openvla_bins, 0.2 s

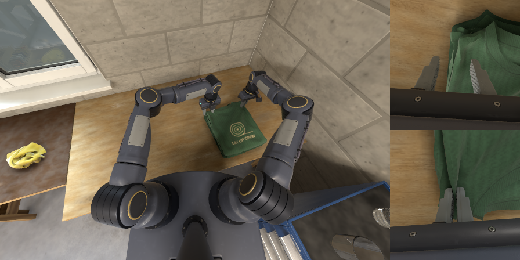R 319 -166 946, -6 51 86, -92 29 -24, 5. L 81 -111 868, 0 48 88, 93 -33 18, 44. Base. Head -2 61. Camera 1578, 0 -48 -88

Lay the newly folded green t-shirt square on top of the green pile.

129 127 128 129 129 127 102 128 128 128 128 128 128 103 128 128 128 128 128
